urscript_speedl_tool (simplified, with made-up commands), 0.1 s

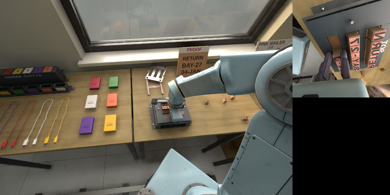R 129 545 286, 1 100 1, -9 -1 100, 25. Base. Camera 628, 0 82 57, 100 0 0

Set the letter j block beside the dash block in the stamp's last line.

speedl(in_tool([0.004, 0.007, -0.010, 0.00, 0.00, 0.00]), a=5)
rq_move(167)
set_base([0.000, 0.000, 0.00])
